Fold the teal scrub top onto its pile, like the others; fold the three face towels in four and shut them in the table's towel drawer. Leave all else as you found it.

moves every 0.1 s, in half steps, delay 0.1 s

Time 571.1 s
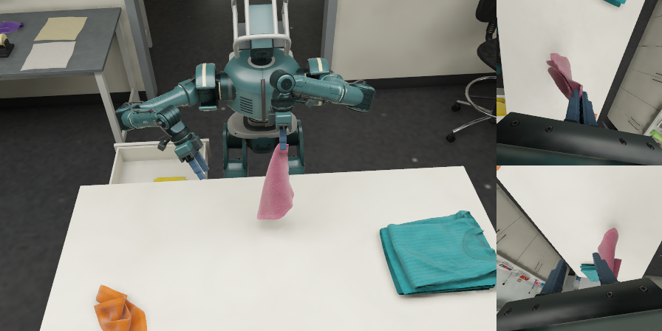C546 R455785522545582464510536593049e384778588 L518769531501594466502466406003e582749569

hold
hold
hold
hold
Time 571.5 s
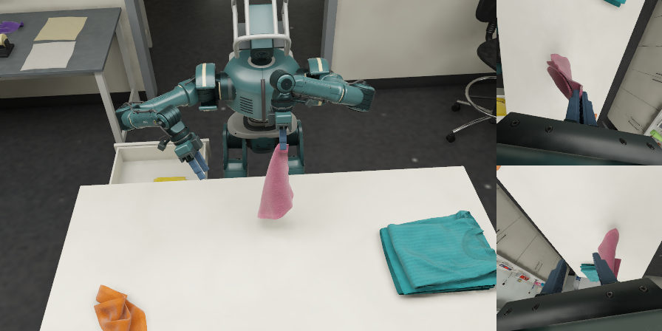C546 R455785522545582464510536593049e384778588 L518769531501594466502466406003e582749569

hold
hold
hold
R502502500498498502500
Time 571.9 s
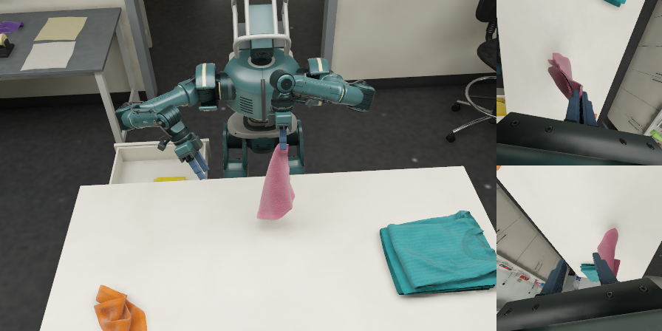C546 R455785522545582464510536593049e384778588 L518769531501594466502466406003e582749569

R506504502494496504500 L500498498500498500500e502488506
R508508502492494506500 L500498496500496500500e502482510
R508508504490492506500 L502498496498496500500e502482510
R508508504490492508500 L502500496500496500500e502486508
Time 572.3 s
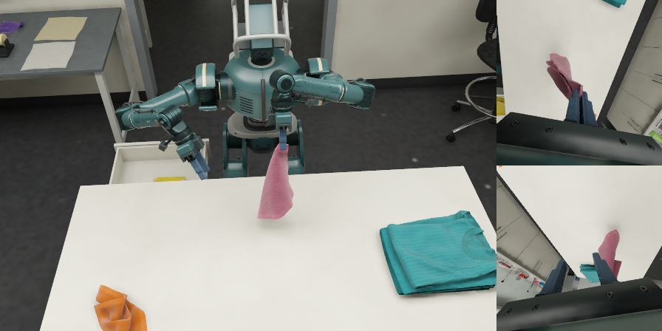C546 R456786522544582462506539592049e383778588 L518768530501594466503466406003e582747570

R510510504488492508500 L502500496500496500500e500486508
R512512504486490510500 L502500496500494500500e500486508
R512512504484488510497 L502500496500494500500e498484508
R512512504484488512500 L502498494500494500500e498486506
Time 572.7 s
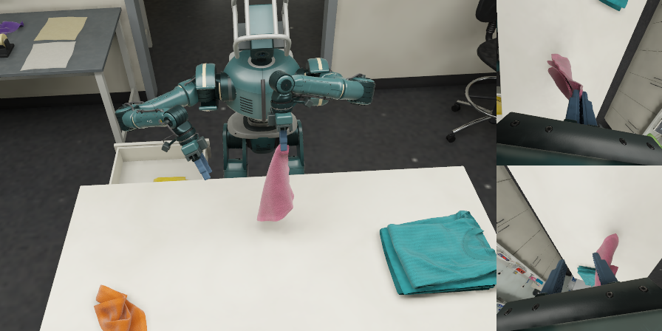C546 R458788523541581458498547588049e383779589 L518769530503594466507466406003e582744571

R514514506482488512500 L502500492498494500500e496488506
R516516506480486514500 L500500492498492500500e496486508
R518516506480486514500 L500500494500492500500e496486508
R518516506480484516500 L502500494500492500500
